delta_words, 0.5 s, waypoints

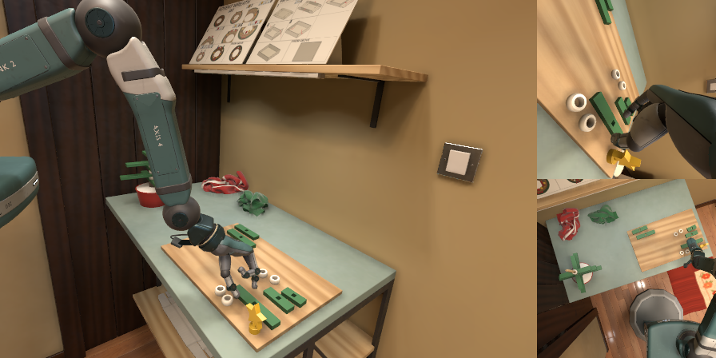R -20 456 577, 32 88 -35, 74 0 67, 22, tips 16 21 124, 15 73 125, 6 44 74. Base. Camera 520, 2 30 95, 100 -8 0

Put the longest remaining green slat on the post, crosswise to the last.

R right 23 down 36 cw 1 close 1t500501500i500500500m500500499 B500500500
